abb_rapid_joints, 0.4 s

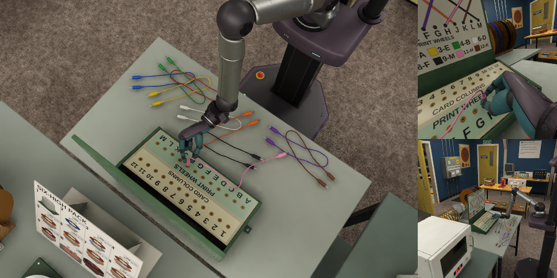R joints 19 70 11 101 -4 -62 48, 667 -60 911, 73 41 -55, 60 -77 22, 1, tips 16 35 124, 16 58 126, 7 45 63, -10 43 56, -22 42 51. Torso joints 791. Base. Camera 908 222 2192, -25 -20 -95, -61 80 -1
MoveAbsJ [19.0,69.6,10.6,101.1,-4.2,-61.8,48.2], vmax, fine, tool0;
g_MoveTo 1.2;
Set_thumb [16.0,35.0,123.7];
Set_index [15.8,57.6,125.6];
Set_middle [6.6,44.8,62.9];
Set_ring [-10.0,42.7,55.7];
Set_little [-21.9,42.0,50.7];
Set_torso [790.9];
Set_base [0.0,0.0,0.0];

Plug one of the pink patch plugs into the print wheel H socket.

MoveAbsJ [19.0,69.8,10.6,100.8,-4.2,-61.7,48.1], vmax, fine, tool0;
g_MoveTo 0.2;
Set_thumb [17.0,54.0,116.7];
Set_index [19.0,37.3,117.9];
Set_middle [6.5,44.8,63.4];
Set_ring [-10.2,42.9,55.4];
Set_little [-21.5,42.0,50.7];
Set_base [0.1,0.1,0.0];
